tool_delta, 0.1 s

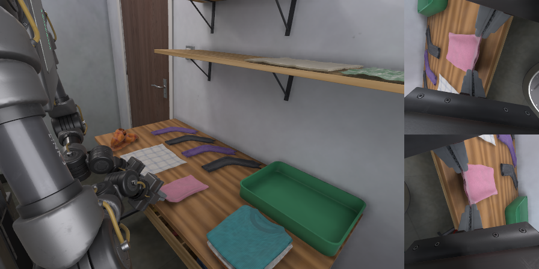R -117 523 602, 41 69 59, 53 -71 46, 2. L -177 523 671, 64 70 33, -53 71 -47, 2. Base. Camera 585, 2 41 91, 100 -5 0

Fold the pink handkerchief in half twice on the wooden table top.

R500526504506500501498 L500473502494500499498 B500500500
